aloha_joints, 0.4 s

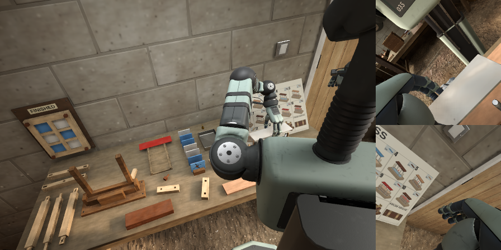R joints 146 28 39 97 47 -12 -25, 578 -209 326, 1 0 -100, 100 0 1, 81, tips 13 -10 103, 18 89 104, 3 90 105, -11 90 102. L joints 116 -4 11 66 -60 -74 -84, 454 43 176, -5 4 -100, 87 50 -2, 52, tips 13 -6 104, 20 -71 105, 5 -71 105, -8 -35 51. Torso joints 749. Base. Camera -283 197 779, 75 25 -61, 23 -97 -12
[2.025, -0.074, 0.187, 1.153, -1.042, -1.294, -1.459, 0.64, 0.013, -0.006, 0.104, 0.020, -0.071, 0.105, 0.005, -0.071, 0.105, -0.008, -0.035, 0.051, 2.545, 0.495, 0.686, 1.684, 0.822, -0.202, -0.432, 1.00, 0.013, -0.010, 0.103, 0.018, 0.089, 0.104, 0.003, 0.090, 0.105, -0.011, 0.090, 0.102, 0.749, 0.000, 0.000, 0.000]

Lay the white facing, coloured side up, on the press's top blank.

[2.006, -0.079, 0.183, 1.140, -1.039, -1.293, -1.465, 0.46, 0.013, -0.011, 0.105, 0.020, -0.068, 0.105, 0.005, -0.069, 0.105, -0.008, -0.035, 0.051, 2.545, 0.495, 0.686, 1.685, 0.822, -0.202, -0.432, 1.00, 0.013, -0.010, 0.103, 0.018, 0.089, 0.104, 0.003, 0.090, 0.105, -0.011, 0.090, 0.102, 0.749, 0.000, 0.000, 0.000]
